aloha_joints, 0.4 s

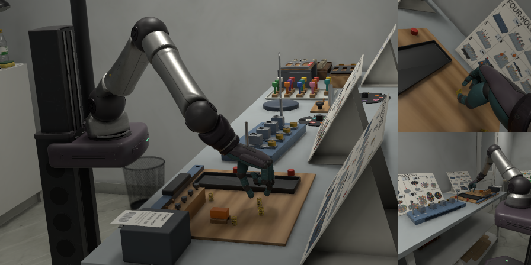R joints 40 51 -13 70 61 51 -91, 570 -392 44, 7 1 -100, 99 13 7, 12, tips 15 27 124, 15 65 125, 6 44 74, -10 40 66, -21 39 59. Torso joints 577. Base. Camera 717 -1793 568, -19 95 -25, 98 18 -6
[0.702, 0.883, -0.232, 1.222, 1.062, 0.881, -1.595, 0.13, 0.015, 0.027, 0.124, 0.015, 0.065, 0.125, 0.006, 0.044, 0.074, -0.010, 0.040, 0.066, -0.021, 0.039, 0.059, 0.577, 0.000, 0.000, 0.000]

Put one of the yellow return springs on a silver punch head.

[0.709, 0.905, -0.218, 1.227, 1.076, 0.861, -1.622, 0.13, 0.015, 0.027, 0.124, 0.015, 0.066, 0.125, 0.006, 0.043, 0.075, -0.010, 0.040, 0.066, -0.022, 0.039, 0.059, 0.577, 0.000, 0.000, 0.000]
